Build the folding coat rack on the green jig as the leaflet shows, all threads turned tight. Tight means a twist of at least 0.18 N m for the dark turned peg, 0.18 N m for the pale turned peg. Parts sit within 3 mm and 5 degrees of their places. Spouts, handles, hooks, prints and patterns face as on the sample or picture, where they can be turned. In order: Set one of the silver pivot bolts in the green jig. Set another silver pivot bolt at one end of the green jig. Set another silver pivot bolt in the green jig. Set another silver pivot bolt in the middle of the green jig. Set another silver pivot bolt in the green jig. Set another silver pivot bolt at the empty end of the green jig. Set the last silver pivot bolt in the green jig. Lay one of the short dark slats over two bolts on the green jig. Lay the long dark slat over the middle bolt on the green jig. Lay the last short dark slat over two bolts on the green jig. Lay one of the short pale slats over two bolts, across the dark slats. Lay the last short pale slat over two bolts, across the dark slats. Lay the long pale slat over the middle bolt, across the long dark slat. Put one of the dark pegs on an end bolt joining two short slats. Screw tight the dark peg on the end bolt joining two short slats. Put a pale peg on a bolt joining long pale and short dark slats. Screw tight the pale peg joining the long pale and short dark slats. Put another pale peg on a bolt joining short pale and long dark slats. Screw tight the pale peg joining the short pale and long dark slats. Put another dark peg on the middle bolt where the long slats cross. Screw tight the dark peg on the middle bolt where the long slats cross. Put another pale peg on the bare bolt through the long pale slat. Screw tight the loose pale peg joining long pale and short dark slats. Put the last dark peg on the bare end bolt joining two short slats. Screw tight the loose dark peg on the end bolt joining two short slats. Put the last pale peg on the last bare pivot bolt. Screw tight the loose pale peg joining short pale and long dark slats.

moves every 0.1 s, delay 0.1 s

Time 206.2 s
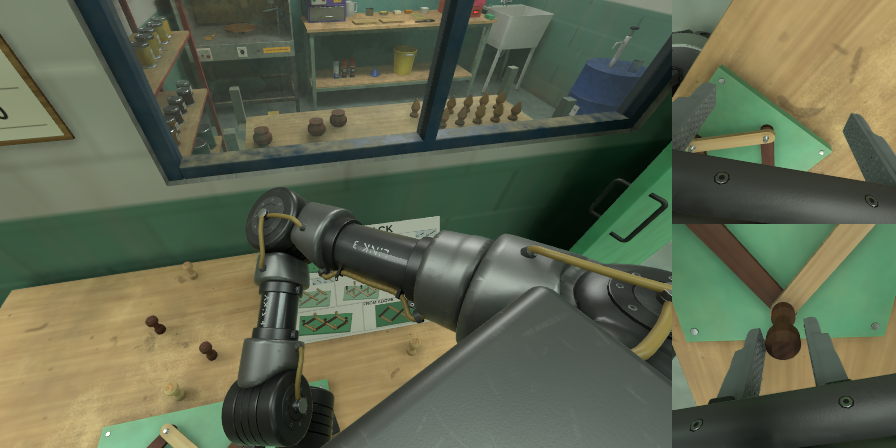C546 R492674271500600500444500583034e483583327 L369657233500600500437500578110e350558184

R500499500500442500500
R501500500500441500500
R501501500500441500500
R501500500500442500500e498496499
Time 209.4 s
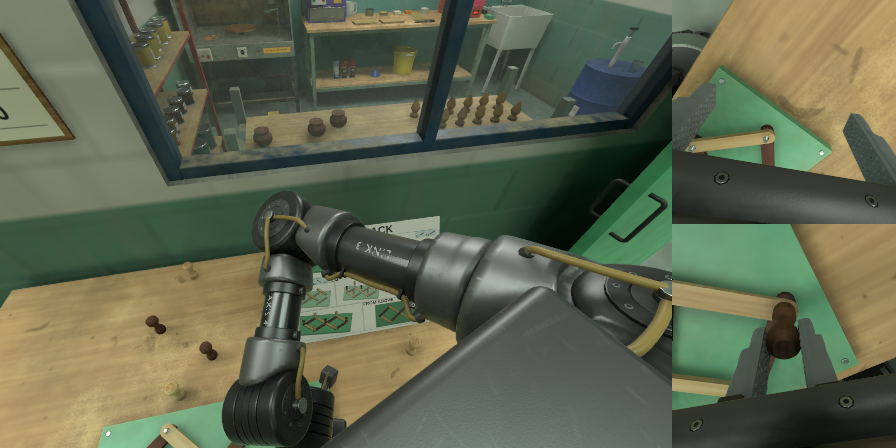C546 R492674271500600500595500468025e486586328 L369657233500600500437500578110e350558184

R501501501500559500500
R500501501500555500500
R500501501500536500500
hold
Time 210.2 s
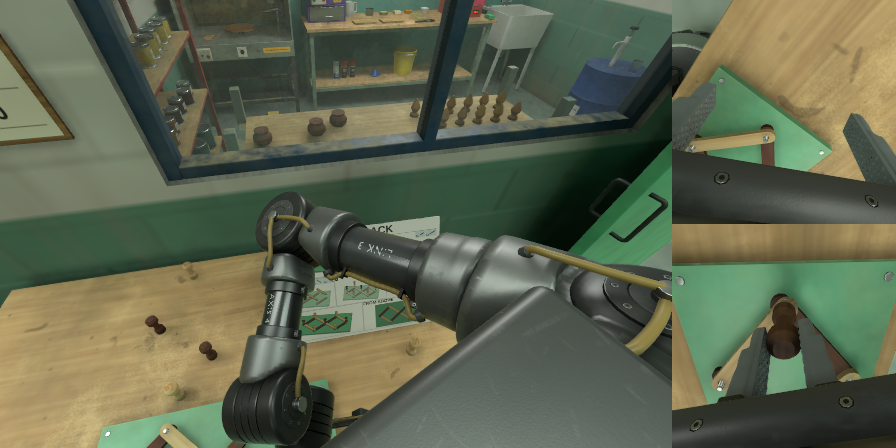C546 R492674271500600500539500408025e486587328 L369657233500600500437500578110e350558184

R501501500500453500509
R501501500500441500500e497496499
R500500500500440500500
R500499500500441501500
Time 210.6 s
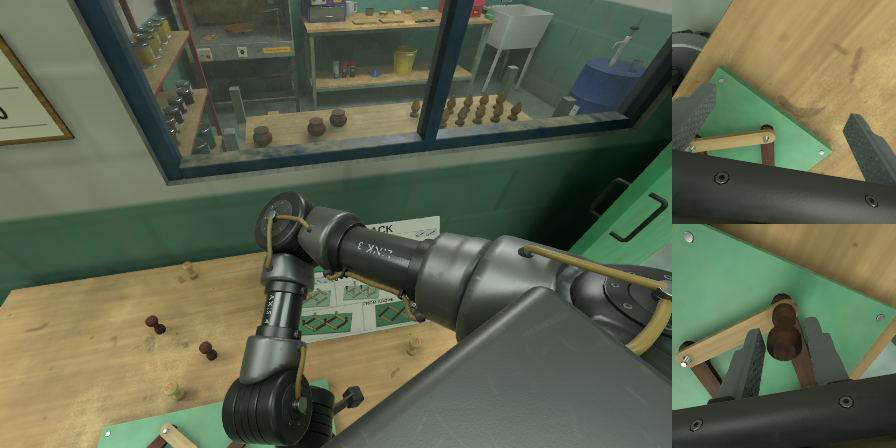C546 R492674271500600500580500439035e486586328 L369657233500600500437500578110e350558184

R500500500500441501500
R500500500500441500500
R500500500501441500500
R500500500500441500500
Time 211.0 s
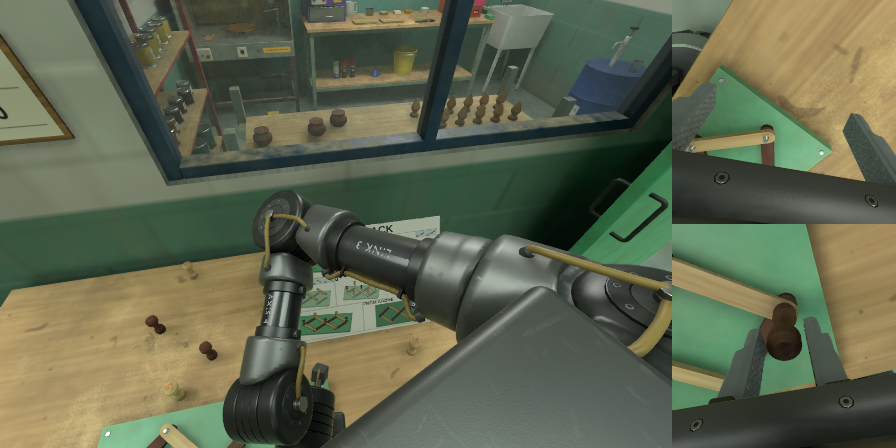C546 R492674271500600500596500529034e485585328 L369657233500600500437500578110e350558184

R501500500500442500500e497495499
R500500500500441500500
R500500500500441500500
R500500500500441500500
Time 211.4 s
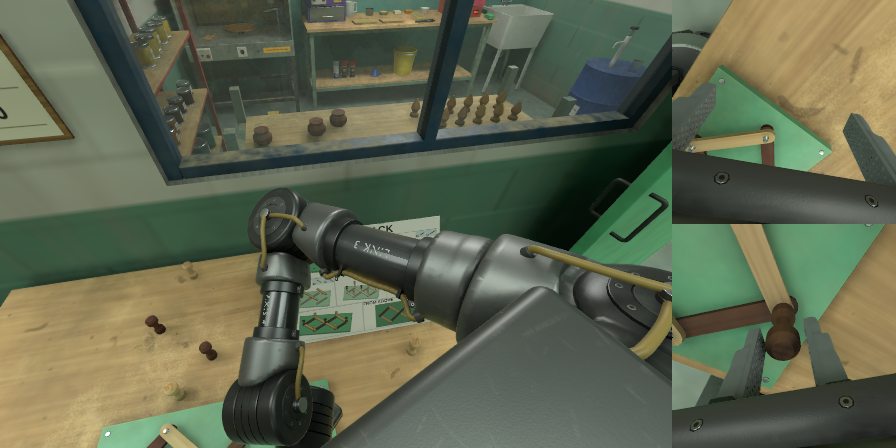C546 R492674271500600500543500590034e484584327 L369657233500600500437500578110e350558184

R501500500500441501500
R500500500500441501500
R500500500500442500500e497495499
R500500500500442500500
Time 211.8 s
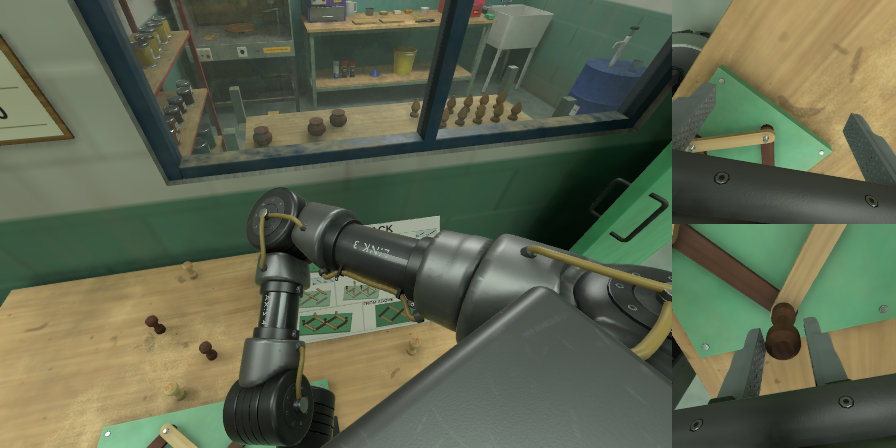C546 R492674271499600500471500596034e484584327 L369657233500600500437500578110e350558184

R500500500500441500500
R501500500500441500500
R501500500501441500500
R501500500500442500500
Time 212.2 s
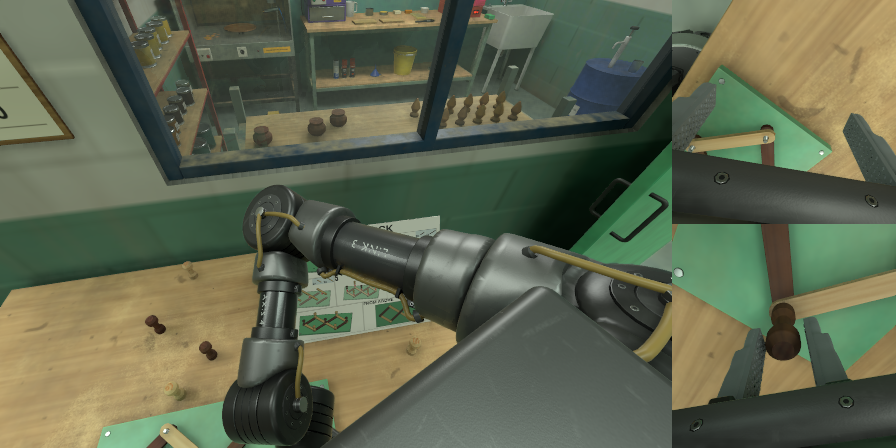C546 R492674271500600500410500543034e483582327 L369657233500600500437500578110e350558184

R500500500500441500500
R500499500500441500500e502501502
R500499500500441500500e505507502
R500500500500441500500
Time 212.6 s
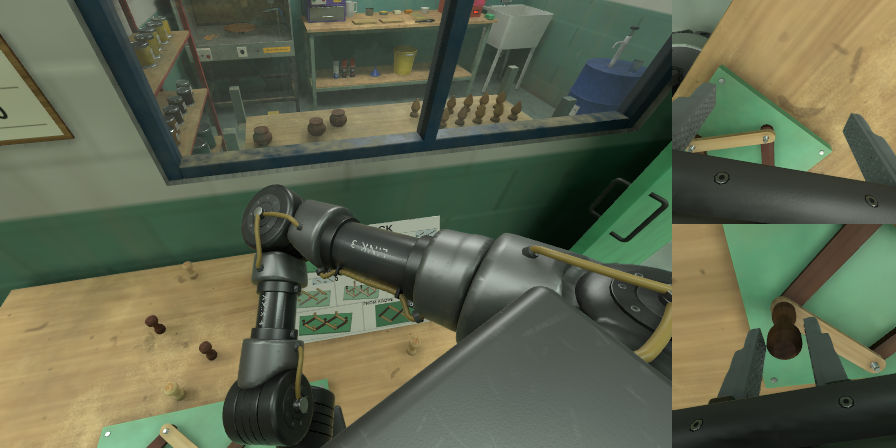C546 R492674271500600500412500453034e484583327 L369657233500600500437500578110e350558184

R500501501500449500466
R500500500500487500500
R500500500500530500500
R500500500500554500500
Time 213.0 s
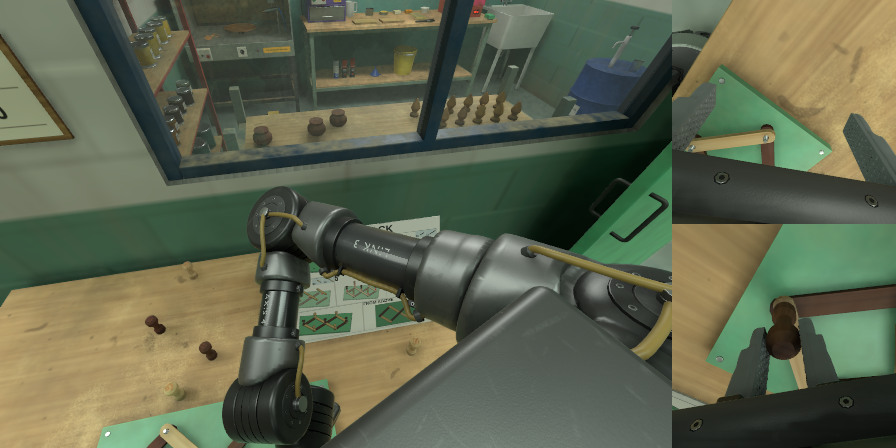C546 R492674271500600500438500421025e484584328 L369657233500600500437500578110e350558184

R500500500500558500500
R500500500500559500500
R500500500500559501500
R500500500500559501500e500500500
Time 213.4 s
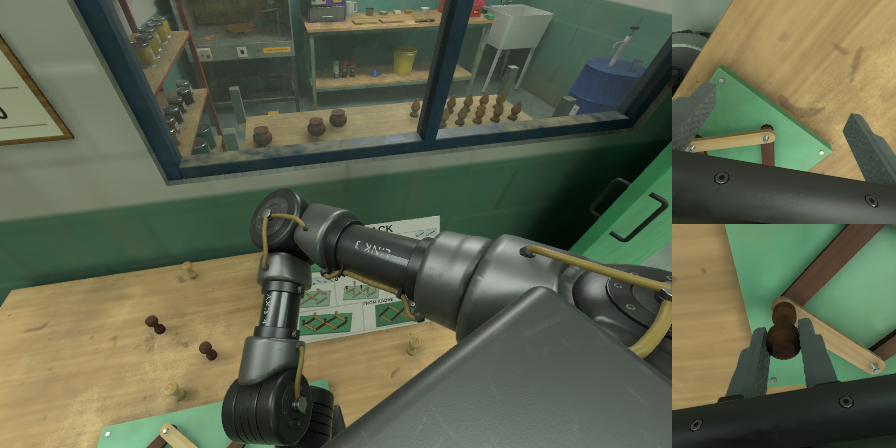C546 R492674271500600500402500481025e485585328 L369657233500600500437500578110e350558184

R500500500500559500500
R499500500500559500500
R499500500500559500500
R500500501500559501500
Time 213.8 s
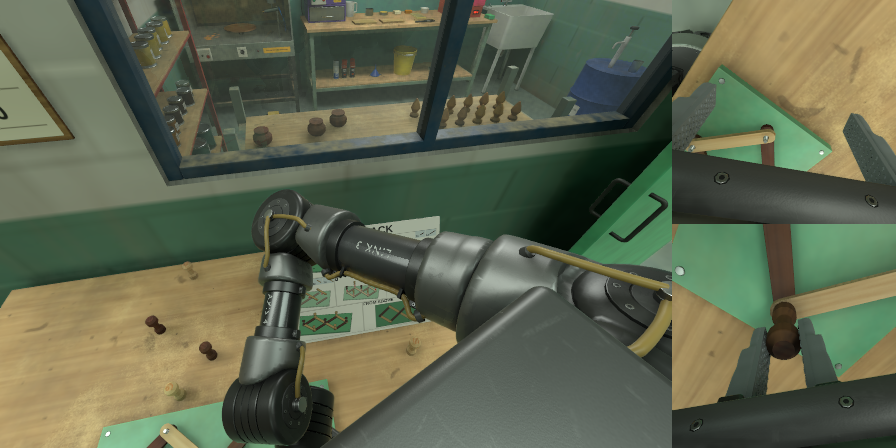C546 R492674271501600500420501561025e486586328 L369657233500600500437500578110e350558184

R500500501501558501500
R500500501501558500500
R499500501501559500500e493493495
R500500501500559500500e491487494
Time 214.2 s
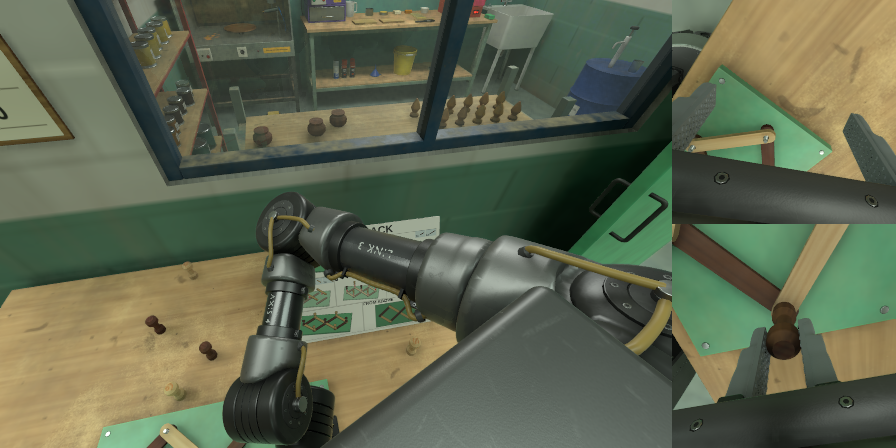C546 R492674271500600500491500600025e487587329 L369657233500600500437500578110e350558184

R500500501501559500500
R500500501501558500500
R500500501501558500500
R500500501500559500500
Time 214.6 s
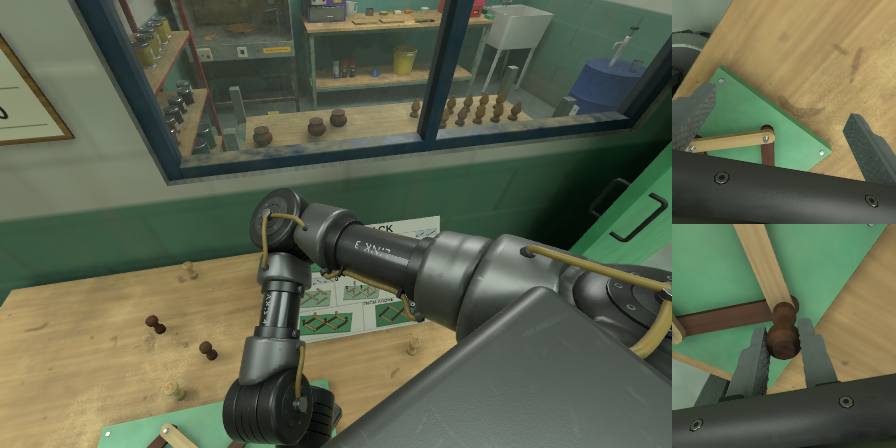C546 R492674271500600500568500574025e485585328 L369657233500600500437500578110e350558184

R500500501500559500500e500500499
R500500501500559500500
R500500501500559500500
R501500501500559500500
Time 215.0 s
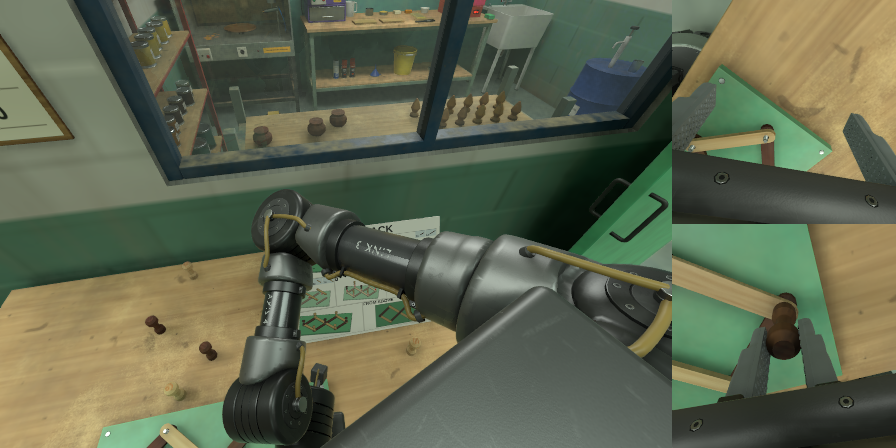C546 R491675271500600500600500499025e486585328 L369657233500600500437500578110e350558184

R501500501500559500500
R500500500500559500500
R500500500500555499500
R500500500501536499500e497499498
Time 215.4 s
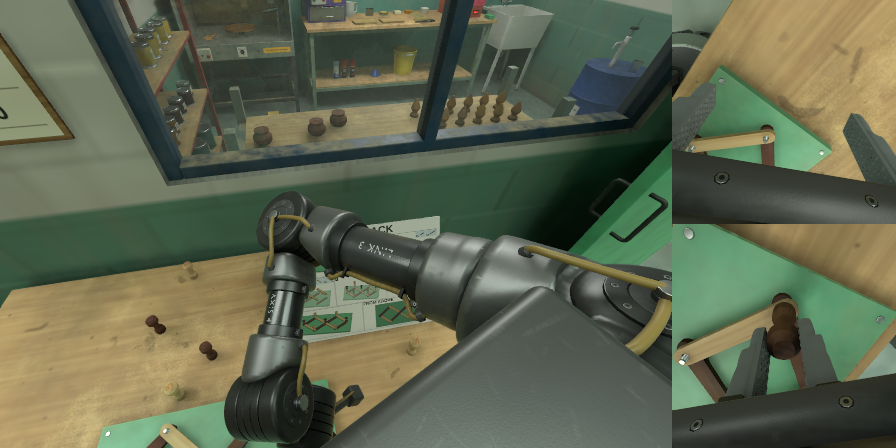C546 R492675271499600500567500425025e487587329 L369657233500600500437500578110e350558184

R500500500500515500500
hold
hold
hold
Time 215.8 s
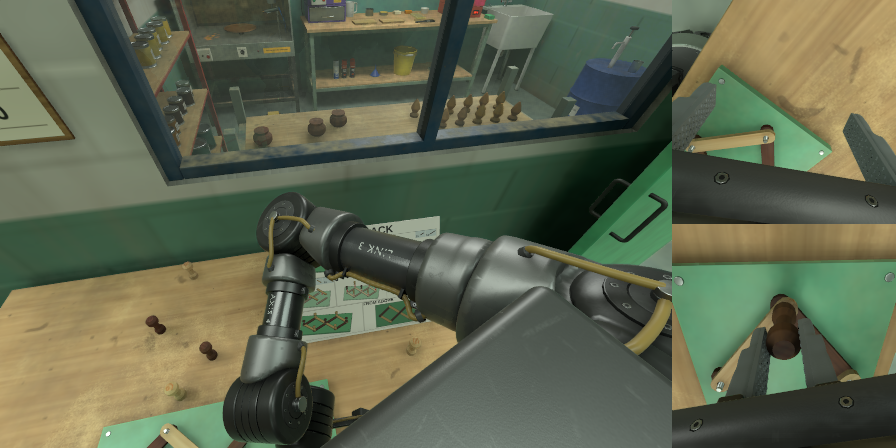C546 R492675271500600500539500408025e487587329 L369657233500600500437500578110e350558184

R500500500501477500510
R500500500501453500509
R500500500500442500500
R501500500500441500500e498496500
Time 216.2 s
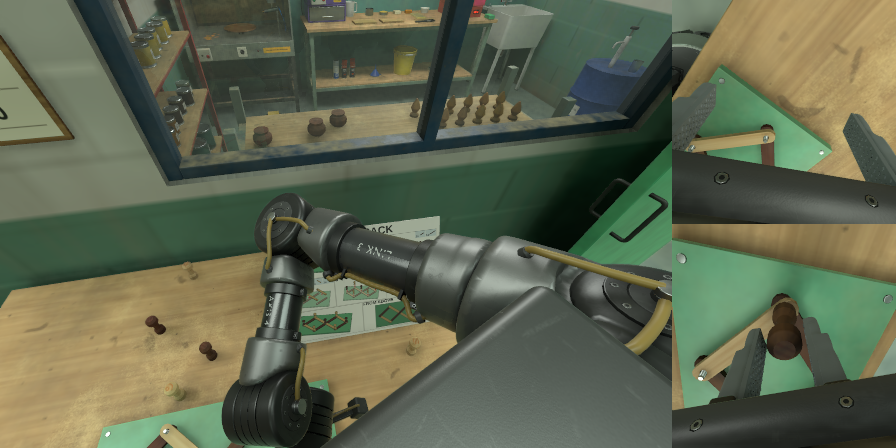C546 R492675271500600500573500432034e486587328 L369657233500600500437500578110e350558184

R501500500500441500500
R500500500500441500500
R500500501500442500500
R500500501500442500500
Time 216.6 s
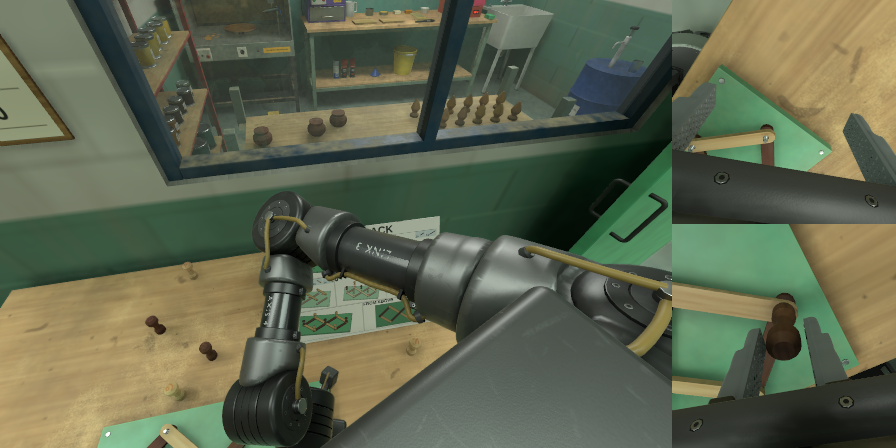C546 R492675271500600500600500509034e486586328 L369657233500600500437500578110e350558184

R500500500500441500500e496495498
R500500500500441501500
R500500500500441501500
R501500500500441500500
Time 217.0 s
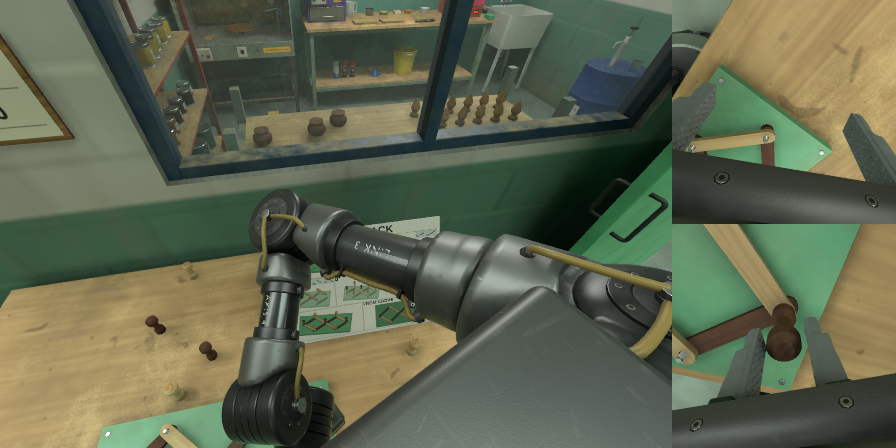C546 R492675271500600500561500579034e485584328 L369657233500600500437500578110e350558184

R501500500500441500500
R500500500500441500500
R500499500500441500500e496494497
R500499499500441500500
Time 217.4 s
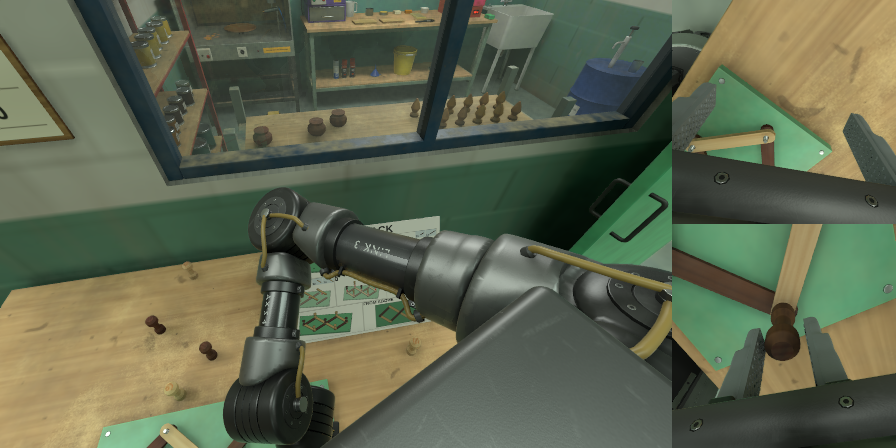C546 R492675271500600500482500598034e484583327 L369657233500600500437500578110e350558184

R500500500500441500500
R500500500500441500500
R501500500500442500500
R501500500500442500500
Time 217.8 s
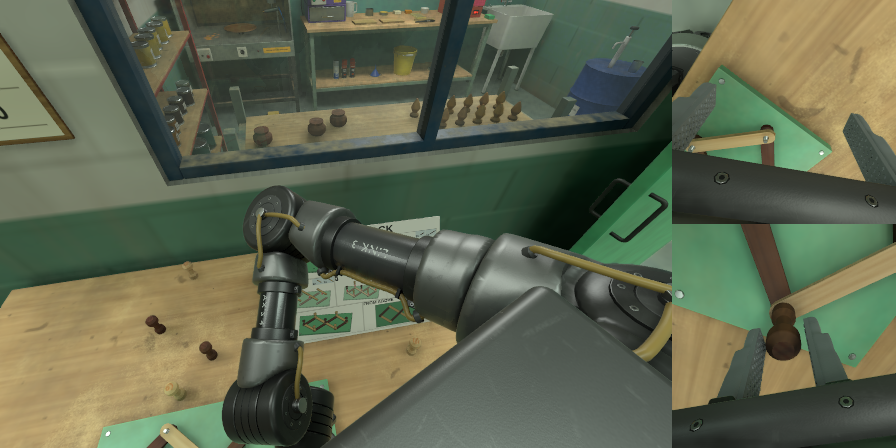C546 R492675271500600500415500553034e483582327 L369657233500600500437500578110e350558184

R500500500500441500500
R500500500500441500500e504506503
R500500500500442500500
R500500500500441500500
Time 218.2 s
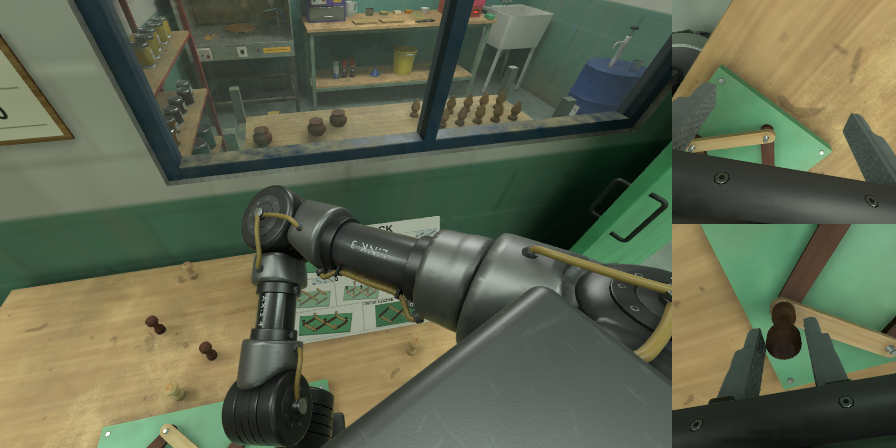C546 R492675271500600500404500473034e484583327 L369657233500600500437500578110e350558184

R500500501500441500500
R500500500500449500466
R500500500500488500500
R500500500500529500500
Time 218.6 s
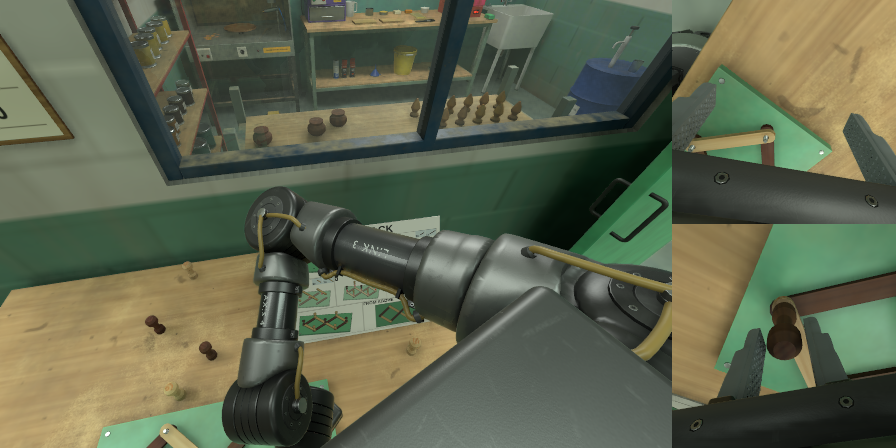C546 R492675271500600500447500415026e484583327 L369657233500600500437500578110e350558184

R501500500500554500500
R500500500500558500500
R500500500500559500500
R500500500500559500500
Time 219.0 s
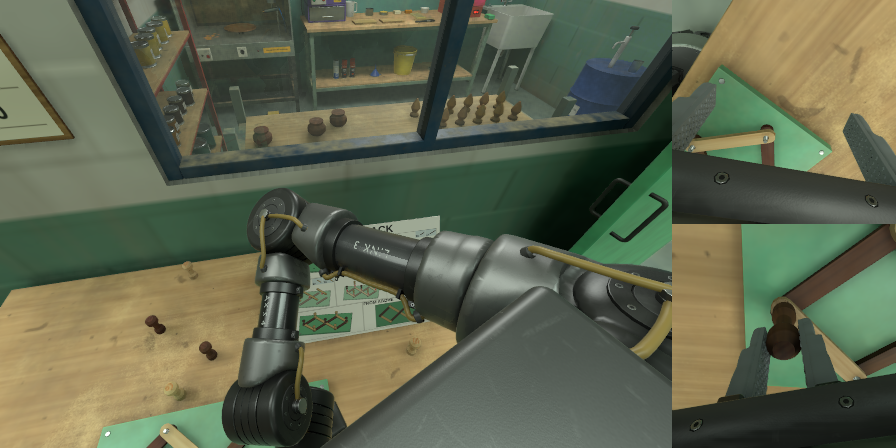C546 R492675271500600500404500471025e485585328 L369657233500600500437500578110e350558184

R500500500500559501500
R500500500500559501500
R500500500500559501500e501501500
R500500500500559500500
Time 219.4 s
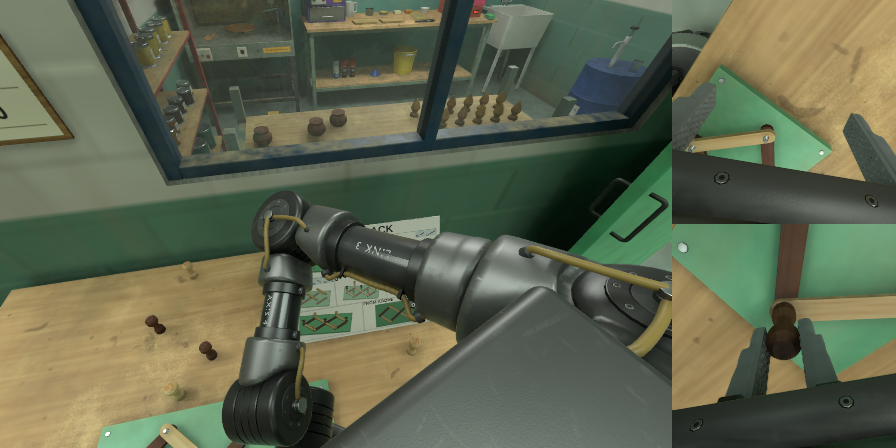C546 R492675271500600500409500542025e485586328 L369657233500600500437500578110e350558184

R500500501500559500500
R500500501500559500500
R500500501500559501500
R500500501501559500500
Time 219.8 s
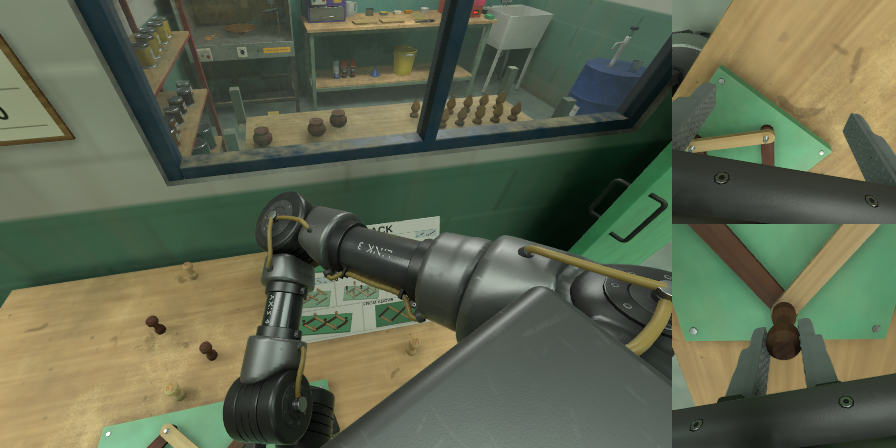C546 R492675271500600499481501598025e487588329 L369657233500600500437500578110e350558184

R500500500501559500500e492493496
R500500501501559500500e489487495
R500500501501558500500
R500500501500559500500
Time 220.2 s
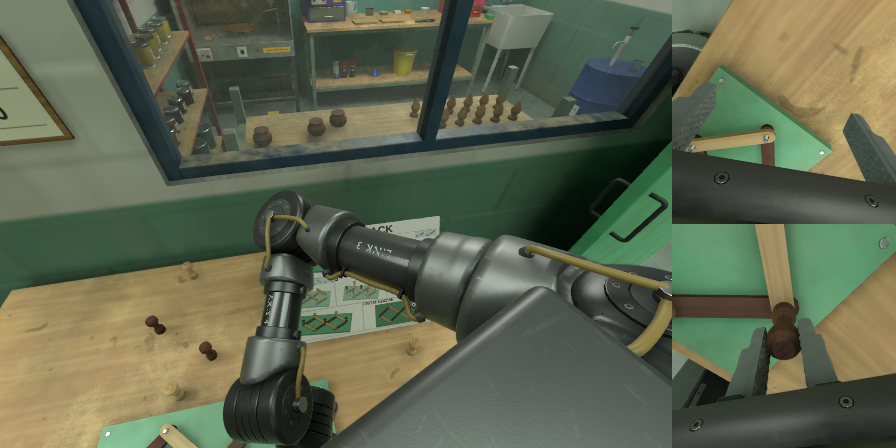C546 R492675271500600500551500586025e485585328 L369657233500600500437500578110e350558184

R500500501500559500500e500501499
R500500501500559500500
R500500501500559500500
R500500501501559500500
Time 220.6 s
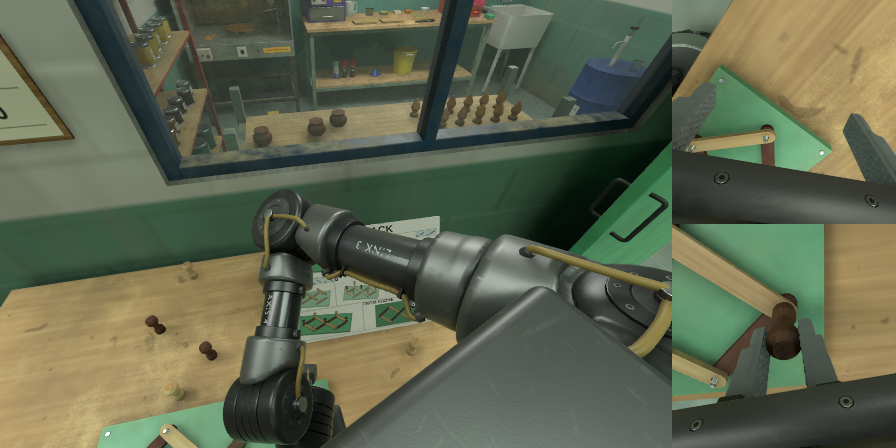C546 R492675271500600499598500520025e485585328 L369657233500600500437500578110e350558184

R500500501501559500500
R500500500500560500500
R500500500500559500500e501502501
R500500500500555500500
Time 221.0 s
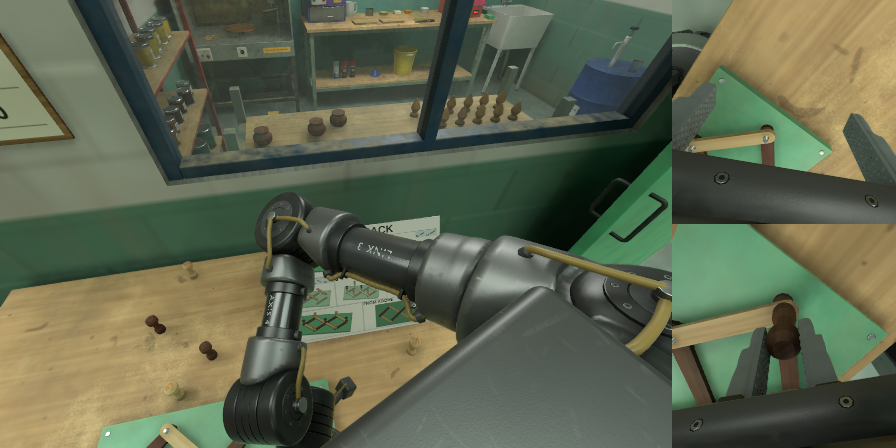C546 R492675271500600500580500440025e487587329 L369657233500600500437500578110e350558184

R500500500500535500500
R500500500500515500500
hold
hold
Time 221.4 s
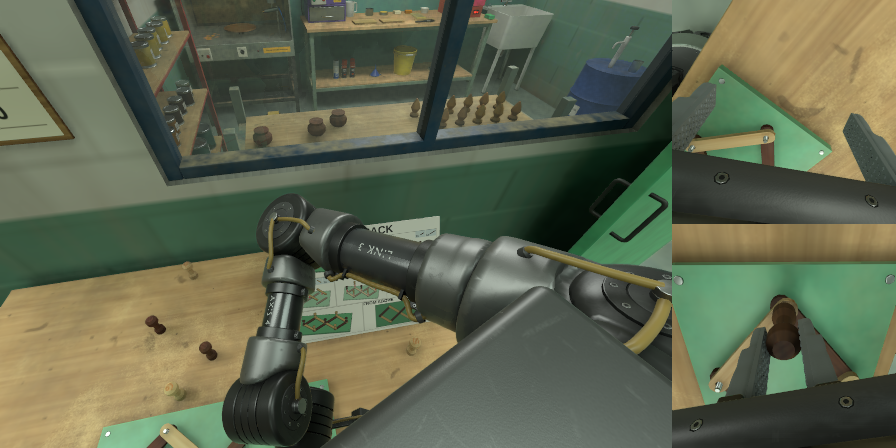C546 R492675271500600500539500408025e487588328 L369657233500600500437500578110e350558184

R500500500500477501510
R500500500500453501509e497496499
R500500500500442500500
R500500500500442500500
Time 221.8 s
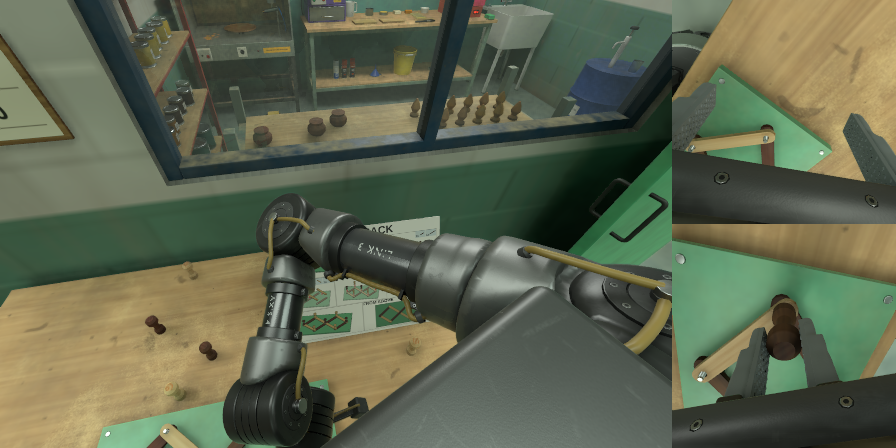C546 R492675271500600500566500425033e486587328 L369657233500600500437500578110e350558184

R500500500500442500500
R501500501500441500500
R501500501500441500500e497494498
R500500500500442500500
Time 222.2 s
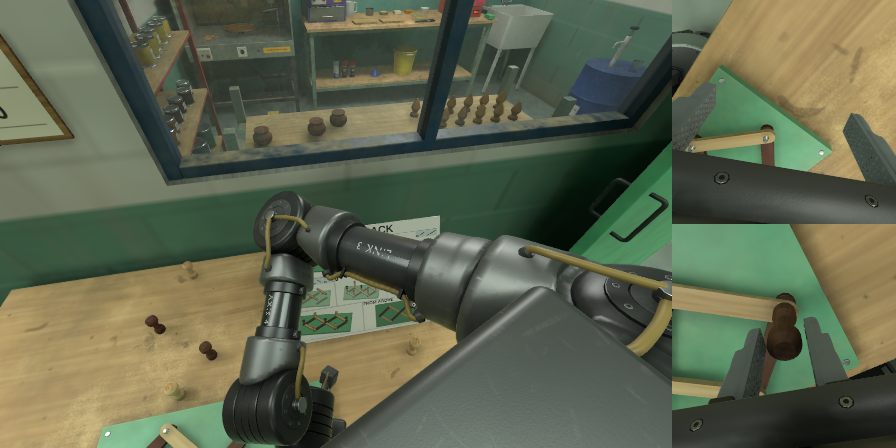C546 R492675271500600500600500509034e486585328 L369657233500600500437500578110e350558184

R500500500500441501500
R500500500500448501466
R500500500500486500500
R500500500500528500500
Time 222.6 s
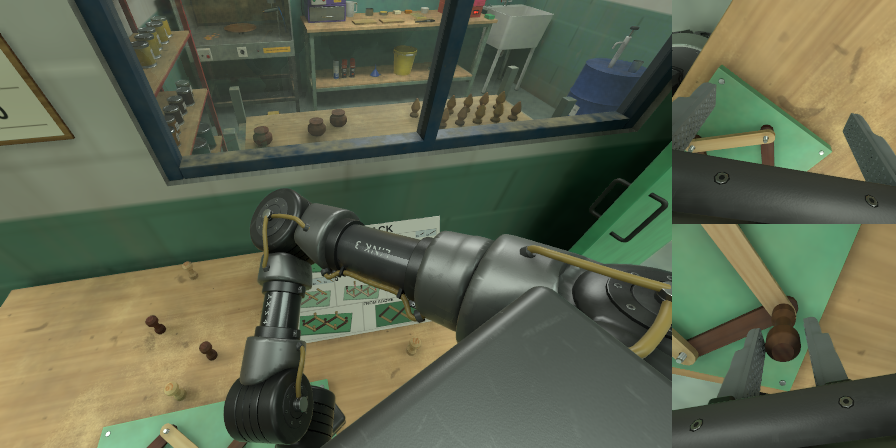C546 R492675272500600500568500573027e485585328 L369657233500600500437500578110e350558184

R501500499500551500500
R500500500500556500500
R500500500500556500500e501502500
R500500500500556500500
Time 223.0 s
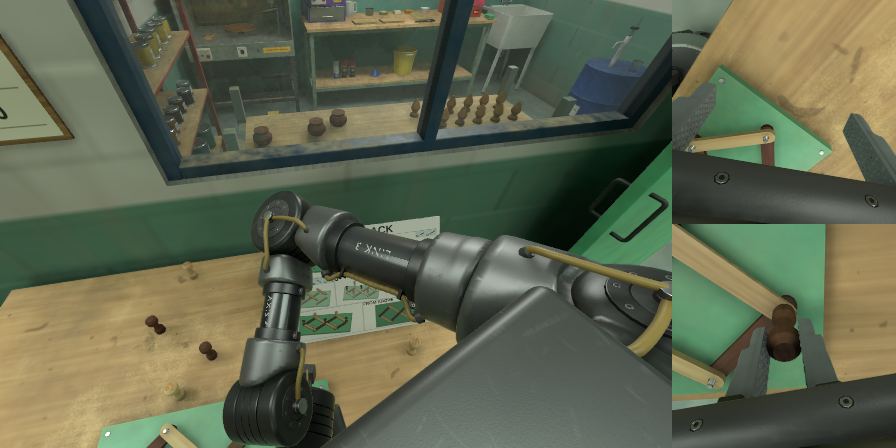C546 R492675271500600500599500514025e486586328 L369657233500600500437500578110e350558184

R500500500500550501500
R500500500500541501500
R500500500500525501500
hold
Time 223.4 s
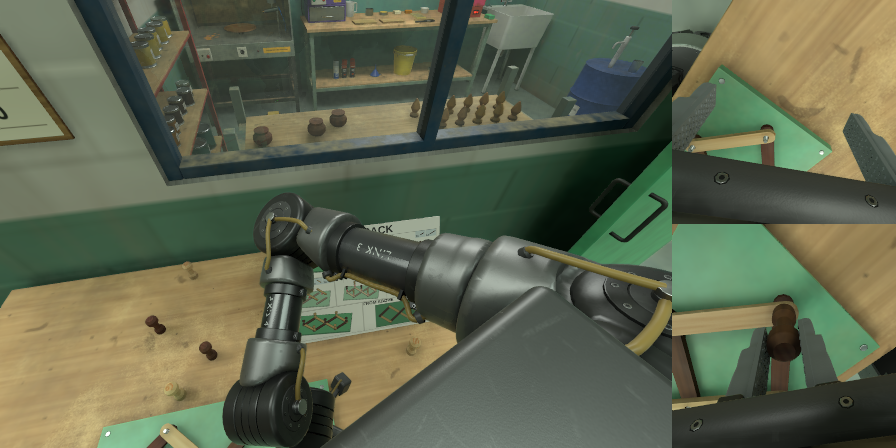C546 R492675271500600500590500456025e486587328 L369657233500600500437500578110e350558184

hold
R499500500500501500500
hold
hold
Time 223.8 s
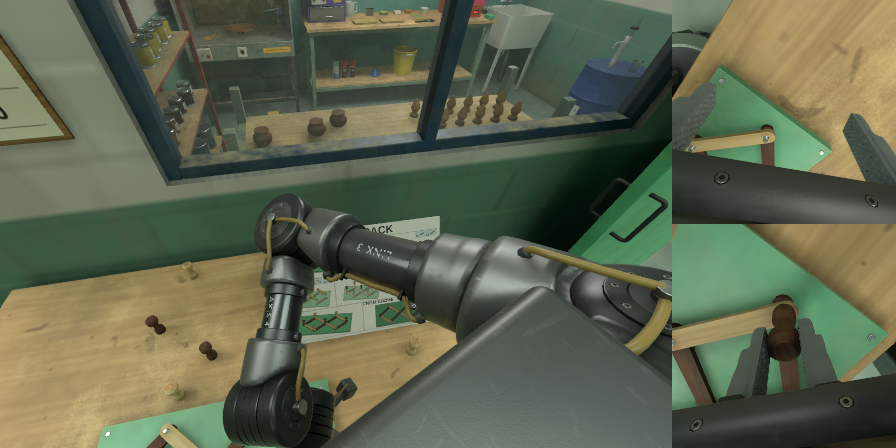C546 R492675271500600500586500448025e486587328 L369657233500600500437500578110e350558184

hold
R499500500500501501514
hold
hold
hold
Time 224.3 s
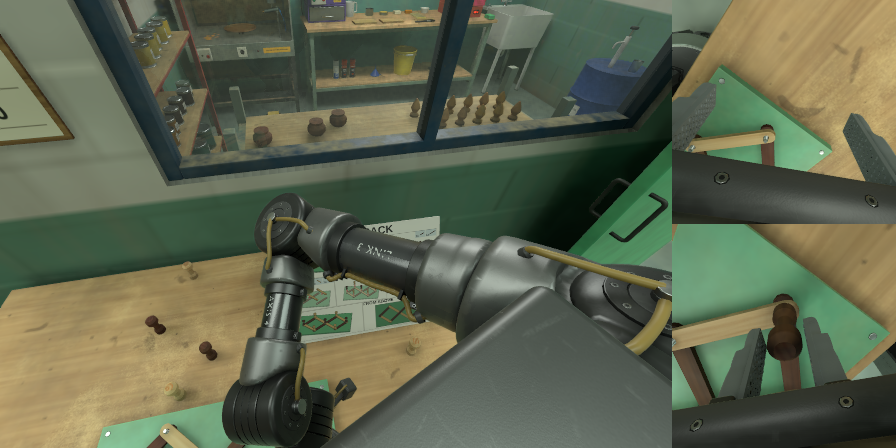C546 R491675271500600500585500448039e486587328 L369657233500600500437500578110e350558184

R501496500500500500508
R501488500
R500475500e484468496
R500463500e477450493
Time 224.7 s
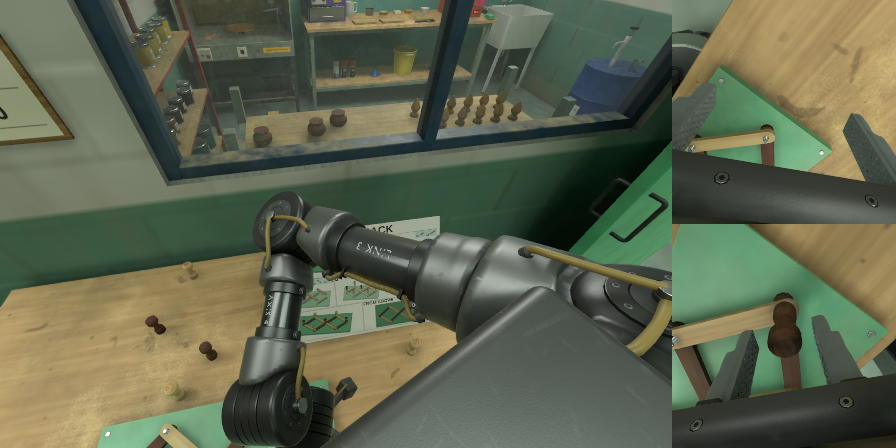C546 R492672271500600500585500447047e483582327 L369657233500600500437500578110e350558184

R499453502e480441494
R496448506500499499500
R487457518
R474477532500499500500
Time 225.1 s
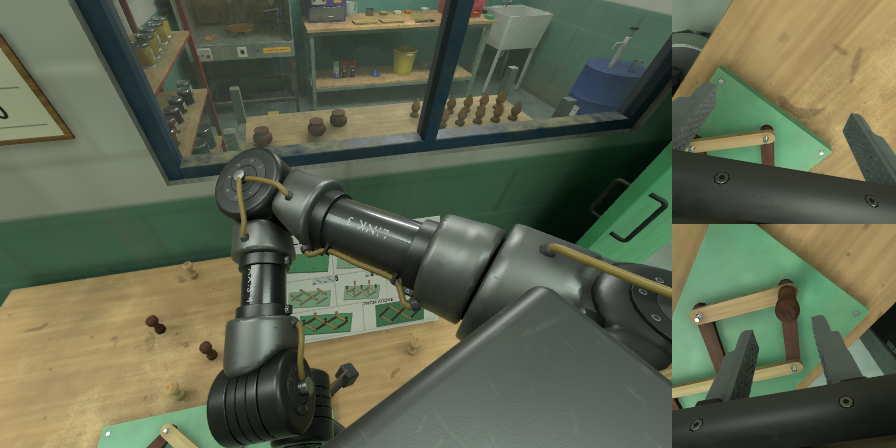C546 R491655272500600500585500448047e479563327 L369657233500600500437500578110e351558184

R465493543
R462499547499499500500
R462500547
R461500545500499500500e521492517
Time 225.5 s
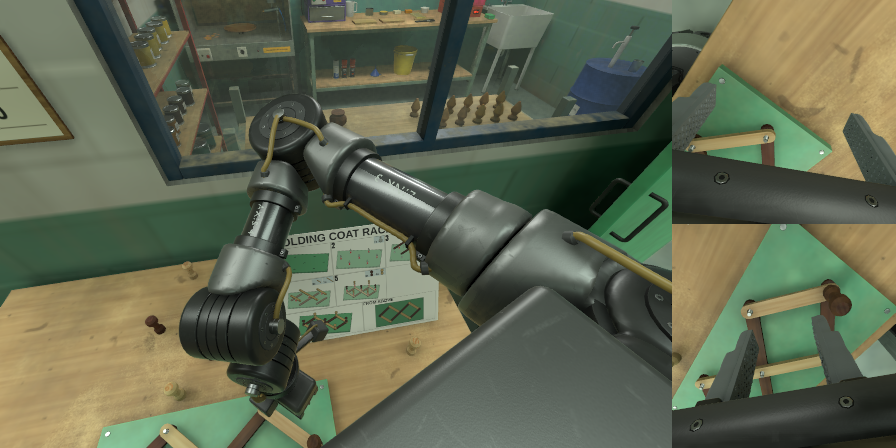C546 R478649287500600500586500449047e490555340 L369657233500600500437500578110e350558184

R461500544501499501500
R462499544501498501500
R462499545
R463500546
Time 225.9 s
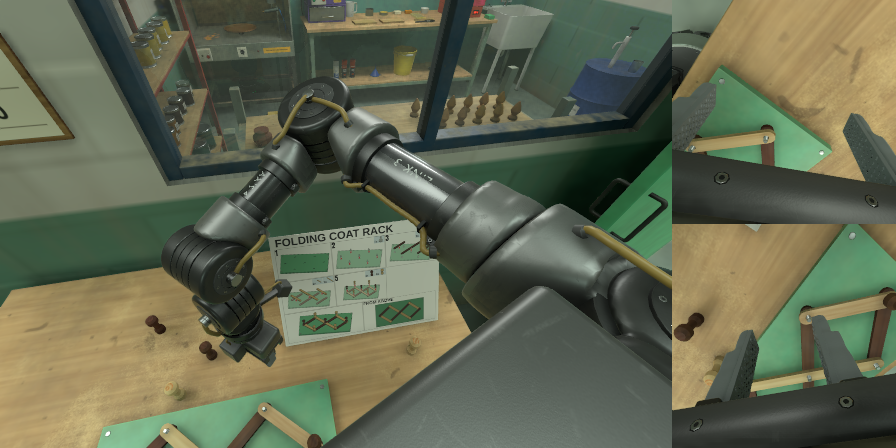C546 R460649308500600500587500451047e498552347 L369657233500600500437500578110e350558184

R462500546500499500500e495496496
R462500545e489497491
R463499545501499501500e489500492
R467500548501499501500e488505491
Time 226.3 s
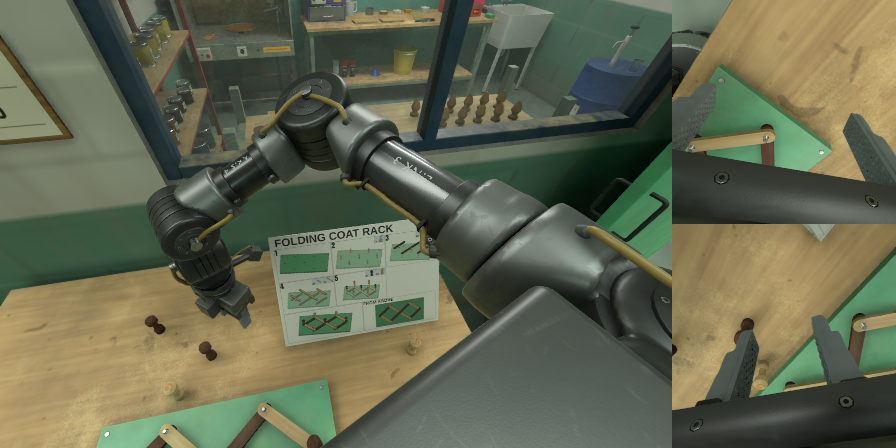C546 R445649327501600499588499452047e495551344 L369657233500600500437500578110e350557184

R479501551
R494501555
R508500555500505501500
R517500551500513501500
